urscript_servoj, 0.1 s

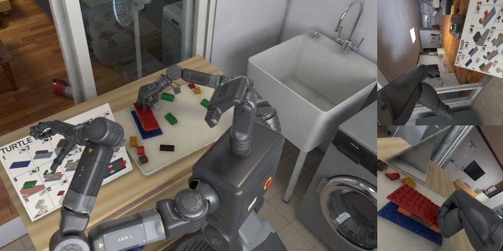R joints 66 46 -60 77 103 -53 -44, 586 -198 68, 14 21 -97, 50 83 25, 0, tips 21 44 81, 17 49 125, 6 44 75, -10 40 66, -22 39 60. L joints 98 63 -45 126 52 -110 1, 420 373 413, 37 69 -62, -92 36 -15, 96, tips 15 12 123, 21 -106 124, 4 -106 125, -13 -107 122, -28 -104 102. Torso joints 275. Base. Camera -268 670 1201, 40 -57 -72, -80 -60 4
servoj([1.1460, 0.8043, -1.0508, 1.3423, 1.7929, -0.9244, -0.7711]) # right
rq_move(255) # right
set_thumb([0.021, 0.044, 0.081]) # right
set_index([0.017, 0.049, 0.125]) # right
set_middle([0.006, 0.044, 0.075]) # right
set_ring([-0.010, 0.040, 0.066]) # right
set_little([-0.022, 0.039, 0.060]) # right
servoj([1.7121, 1.1005, -0.7881, 2.1955, 0.9093, -1.9147, 0.0179]) # left
rq_move(0) # left
set_thumb([0.015, 0.012, 0.123]) # left
set_index([0.021, -0.106, 0.124]) # left
set_middle([0.004, -0.106, 0.125]) # left
set_ring([-0.013, -0.107, 0.122]) # left
set_little([-0.028, -0.104, 0.102]) # left
set_torso([0.275])
set_base([0.000, 0.000, 0.0000])

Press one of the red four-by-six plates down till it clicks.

servoj([1.1218, 0.7934, -1.0720, 1.3203, 1.7754, -0.9214, -0.7868]) # right
set_thumb([0.022, 0.044, 0.081]) # right
set_index([0.016, 0.049, 0.125]) # right
set_middle([0.006, 0.044, 0.074]) # right
servoj([1.7155, 1.0930, -0.7907, 2.1887, 0.9044, -1.9156, 0.0159]) # left
set_torso([0.274])
